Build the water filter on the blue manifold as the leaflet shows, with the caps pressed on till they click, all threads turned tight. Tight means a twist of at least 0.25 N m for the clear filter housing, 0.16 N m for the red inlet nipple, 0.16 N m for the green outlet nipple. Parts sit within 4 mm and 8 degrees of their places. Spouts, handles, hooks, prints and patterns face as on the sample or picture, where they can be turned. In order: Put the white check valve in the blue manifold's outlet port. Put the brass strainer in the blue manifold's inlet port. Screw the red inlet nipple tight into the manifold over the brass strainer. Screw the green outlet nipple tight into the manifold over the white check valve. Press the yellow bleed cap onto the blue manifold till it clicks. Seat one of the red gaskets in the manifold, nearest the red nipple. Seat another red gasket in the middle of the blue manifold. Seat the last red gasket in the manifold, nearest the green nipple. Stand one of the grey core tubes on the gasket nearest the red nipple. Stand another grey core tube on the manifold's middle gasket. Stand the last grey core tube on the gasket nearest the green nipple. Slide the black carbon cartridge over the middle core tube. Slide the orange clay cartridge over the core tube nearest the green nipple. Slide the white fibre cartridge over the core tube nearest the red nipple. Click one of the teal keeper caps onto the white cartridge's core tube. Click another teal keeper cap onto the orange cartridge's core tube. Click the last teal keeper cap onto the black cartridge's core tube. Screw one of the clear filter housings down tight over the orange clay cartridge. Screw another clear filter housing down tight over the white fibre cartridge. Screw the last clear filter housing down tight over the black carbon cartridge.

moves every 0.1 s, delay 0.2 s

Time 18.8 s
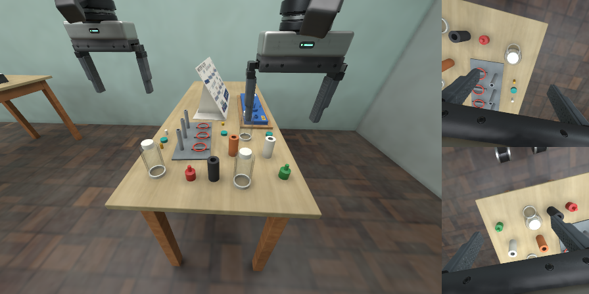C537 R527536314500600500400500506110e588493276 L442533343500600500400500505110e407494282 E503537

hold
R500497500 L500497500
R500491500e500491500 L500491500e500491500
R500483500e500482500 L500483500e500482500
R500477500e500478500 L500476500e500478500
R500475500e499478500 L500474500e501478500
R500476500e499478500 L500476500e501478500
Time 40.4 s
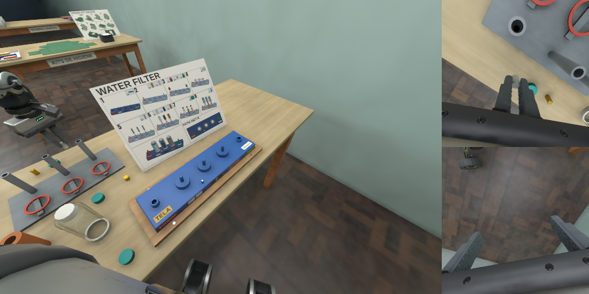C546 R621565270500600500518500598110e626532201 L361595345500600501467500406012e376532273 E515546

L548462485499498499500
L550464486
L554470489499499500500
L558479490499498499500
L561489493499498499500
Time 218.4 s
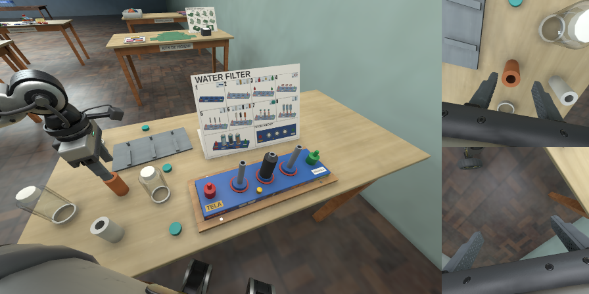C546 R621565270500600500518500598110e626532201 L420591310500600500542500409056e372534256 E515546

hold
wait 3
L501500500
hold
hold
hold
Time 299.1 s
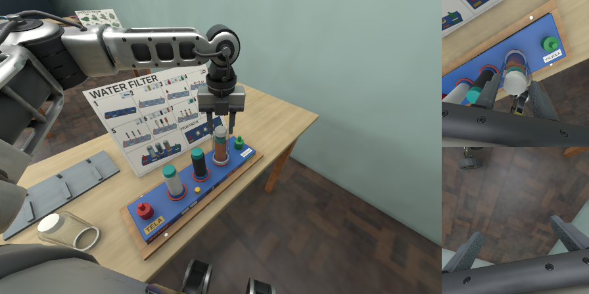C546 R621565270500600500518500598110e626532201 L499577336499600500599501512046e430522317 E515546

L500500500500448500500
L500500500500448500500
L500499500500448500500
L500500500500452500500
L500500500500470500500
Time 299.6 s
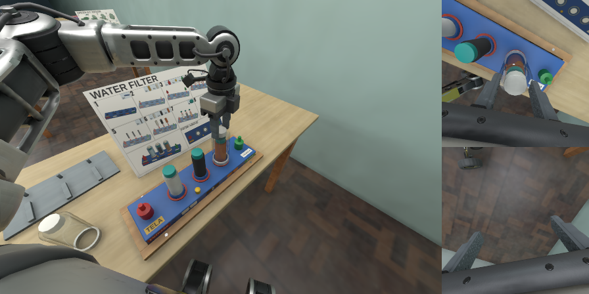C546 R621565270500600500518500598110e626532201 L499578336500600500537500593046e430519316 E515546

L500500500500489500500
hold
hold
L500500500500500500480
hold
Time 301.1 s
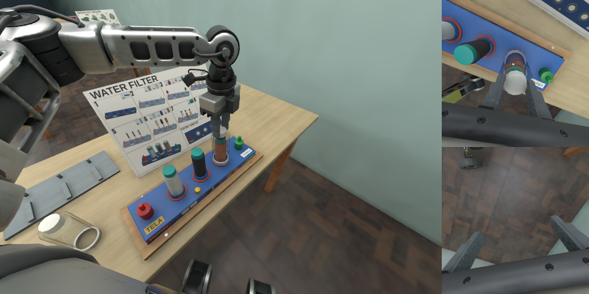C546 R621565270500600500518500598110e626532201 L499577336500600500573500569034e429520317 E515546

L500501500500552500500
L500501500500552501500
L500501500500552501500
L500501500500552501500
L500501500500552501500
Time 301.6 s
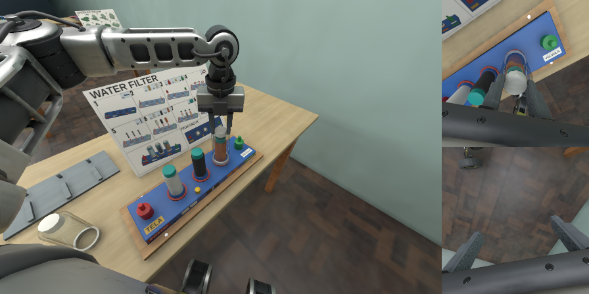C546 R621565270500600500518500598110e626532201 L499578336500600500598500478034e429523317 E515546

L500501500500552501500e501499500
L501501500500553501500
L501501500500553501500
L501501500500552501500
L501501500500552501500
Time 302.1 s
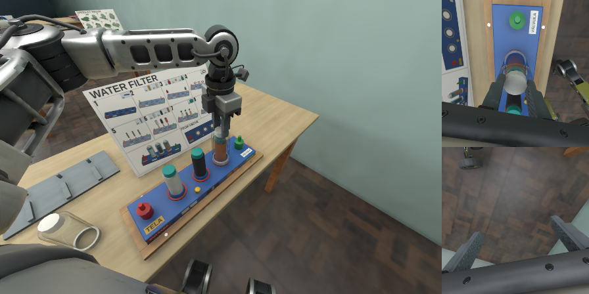C546 R621565270500600500518500598110e626532201 L499577336500600500545500411034e429523317 E515546

L501501500500552500500
L501501500500552500500
L501501500500553500500
L501501500500553500500
L501501500500552500500e500499500
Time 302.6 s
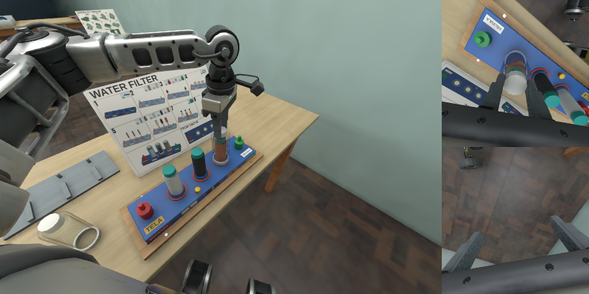C546 R621565270500600500518500598110e626532201 L499578336500600500443500418034e429526317 E515546

L501501500500552500500
L501501500500552500500
L501501500500552501500
L500501500500552501500
L500501500500553501500
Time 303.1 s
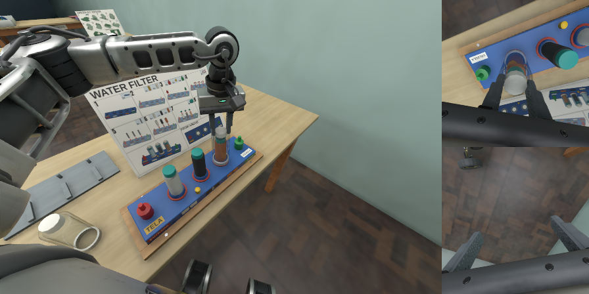C546 R621565270500600500518500598110e626532201 L499578336500600500400500502034e429527317 E515546

L500501500500553501500
L500501500500552501500
L500501500500548501500
L500501500500530501500
L500501500500511501500
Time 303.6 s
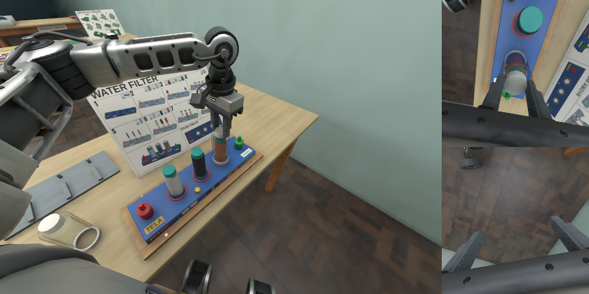C546 R621565270500600500518500598110e626532201 L499578336500600500446500584034e429529318 E515546

hold
hold
L500501500500500501512
hold
L500500500
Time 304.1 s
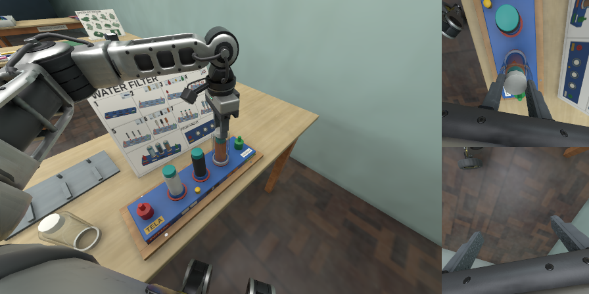C546 R621565270500600500518500598110e626532201 L499578336500600500462500592045e429529318 E515546

hold
L500499500500496500500
L500500500500478500500
L500500500501459500500e498495499
L500500500501450500500
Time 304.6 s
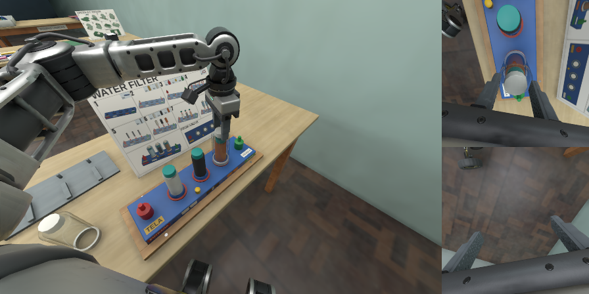C546 R621565270500600500518500598110e626532201 L499578336499600500456500590046e430529318 E515546

L500500500500448500500
L500500500500448499500
L500500500500448500500
L500500500500448500500
L500500500500448500500
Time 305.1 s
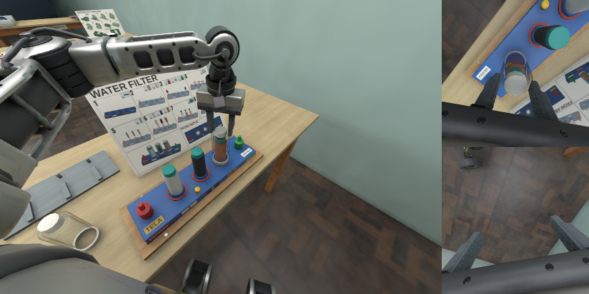C546 R621565270500600500518500598110e626532201 L499578336499600500400499508046e429527317 E515546

L500500500501448500500e498495499
L500500500501448500500
L500500500500448500500
L500500500500452499500
L500500500500470500500
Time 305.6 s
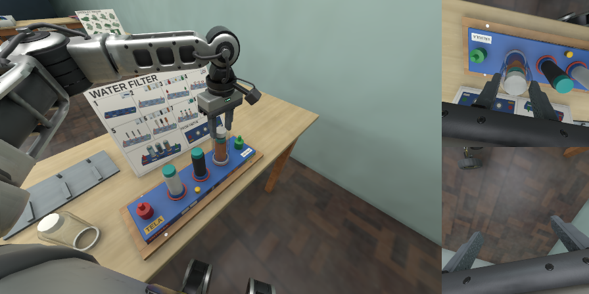C546 R621565270500600500518500598110e626532201 L499578336499600500438500422046e429525317 E515546

L500500500500489500500
hold
hold
L500500500500500500481
hold
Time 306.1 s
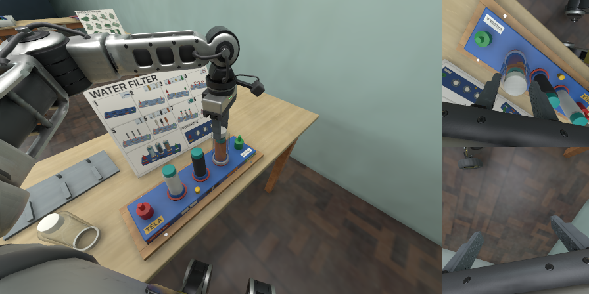C546 R621565270500600500518500598110e626532201 L499578336500600500461500408046e429525317 E515546

hold
hold
L500500500500504500500
L500500500500523500490
L500500500500542500500
L500500500500551500500
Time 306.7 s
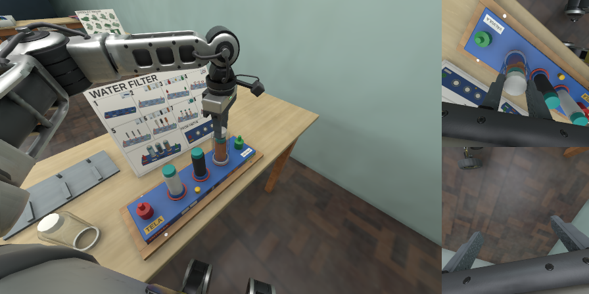C546 R621565270500600500518500598110e626532201 L499578336500600500459500409034e429525317 E515546

L500500500500553500500e500499500
L500500500500553500500
L500500500500552500500
L500500500500544501500
L500500500500536501500
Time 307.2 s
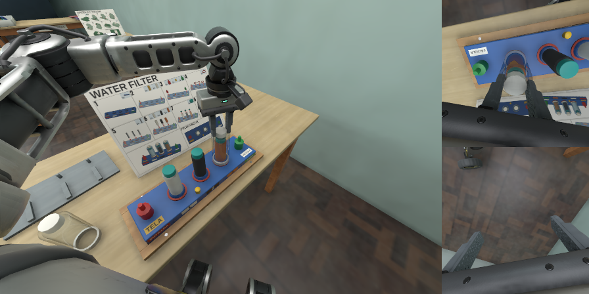C546 R621565270500600500518500598110e626532201 L499578336500600500403500475034e429526317 E515546

L500500500500532501500
L500500500500531501500
L501500500500531501500
L501500500500530501500
L500500499499520500500
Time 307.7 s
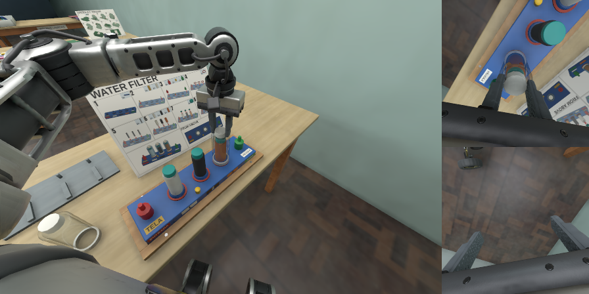C546 R621565270500600500518500598110e626532201 L499578336500600500412500547035e429528318 E515546

L500500498499510500500
hold
hold
L500500499500502500519
hold
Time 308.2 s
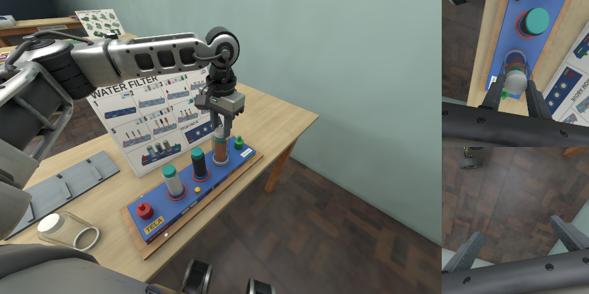C546 R621565270500600500518500598110e626532201 L499578336500600500424500565034e429528318 E515546

hold
hold
L499499500
L498490499
L495480497
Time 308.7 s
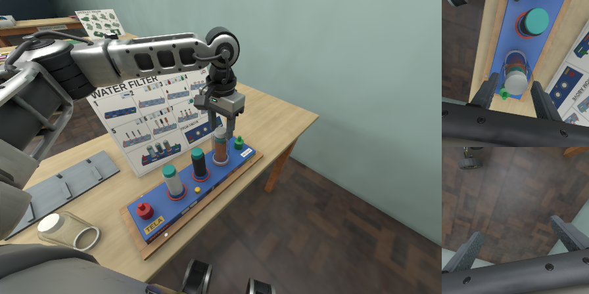C546 R621565270500600500518500598110e626532201 L499578336500600500425500566053e429528318 E515546

L481480487
L466486475
L455494467e454496482
L450501463
L450504463
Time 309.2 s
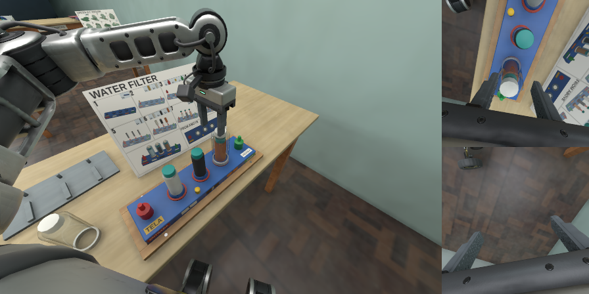C546 R621565270500600500518500598110e626532201 L488570328500600501425499566053e415525313 E515546

L454504466
L465503474
L476502482
L488502491
L496501497
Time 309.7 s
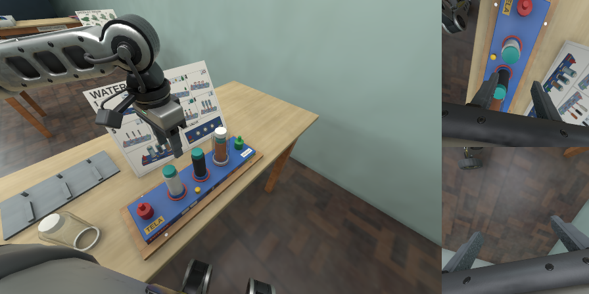C546 R621565270500600500518500598110e626532201 L466572311500600501425499566053e394527299 E515546

hold
hold
hold
B500500506
B500500517
B500500530
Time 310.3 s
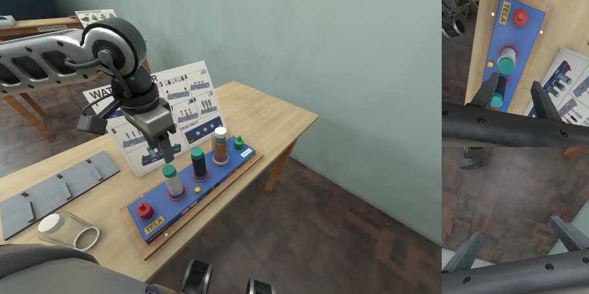C546 R621565270500600500518500598110e626532202 L463572310500600500425499566053e393528297 E515546

R499500501 L499500500 B500500541
B500500551
B500500560
R500500501 L499500500 B500500567
B500500572
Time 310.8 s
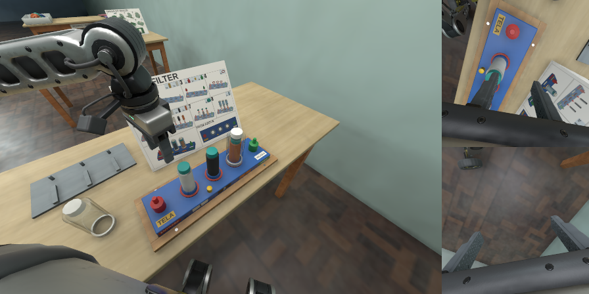C546 R621565270500600500518500598110e626532205 L463572310500600500425499566053e391528295 E515546

B500500575
B500500576
B500500576
B500500573
B500500568
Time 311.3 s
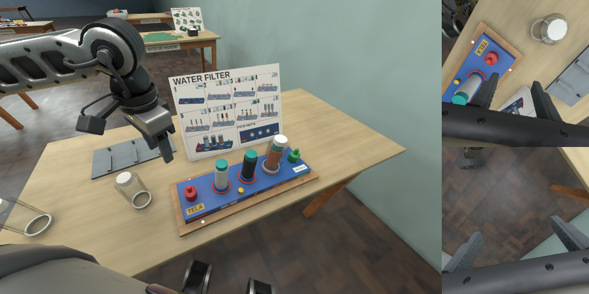C546 R621565270500600500518500598110e626532202 L463572310500600500425500566053e393528297 E515546

B500500562
B500500554
B500500544
R500500499 L501500500 B500500532
B500500520
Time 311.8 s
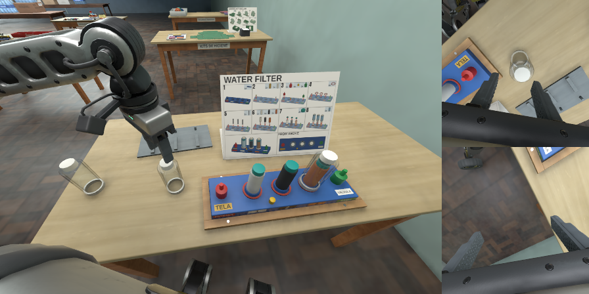C546 R621565270500600500518500598110e626532203 L463572310500600500425500566053e392528296 E515546

R501500499 B500500509
R501500499 L501500500
hold
hold
hold
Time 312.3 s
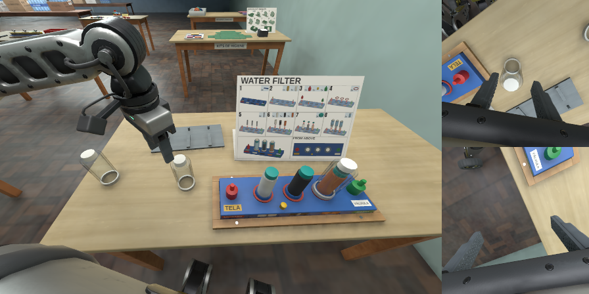C546 R621565270500600500518500598110e626532201 L463572310500600500425500566053e393528298 E515546

L490501502500496500500
L478502504500491500500
L465503506500481500500
L456504509500472500500
L453504510500466500500
